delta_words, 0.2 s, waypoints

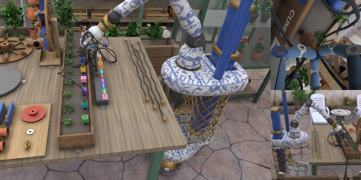R -242 669 1190, -69 71 -14, -67 -71 -23, 9, tips 0 -8 129, 13 5 133, -13 5 132. Base. Camera 805, 6 63 77, 100 -9 0

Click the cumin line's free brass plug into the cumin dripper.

R down 2 close 9t500505497i482493486m518493486 B500500500
